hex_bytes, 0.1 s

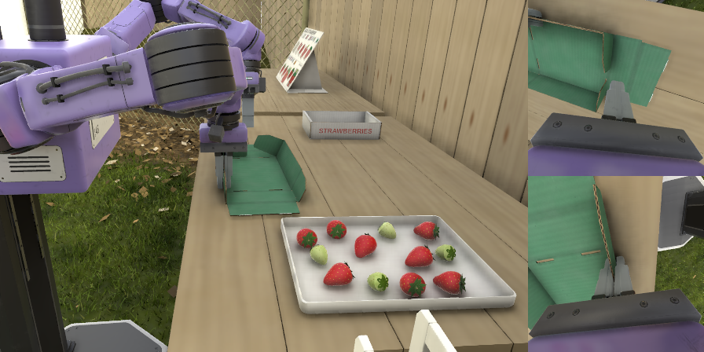R -76 350 822, 0 100 0, -99 0 -13, 5. L -33 281 1049, 4 96 -27, -12 28 95, 0. Camera 364, 1 38 93, 100 -3 0

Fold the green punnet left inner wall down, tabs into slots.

800800800800800800FFF7FC91E7B483B7FF7FFFFF
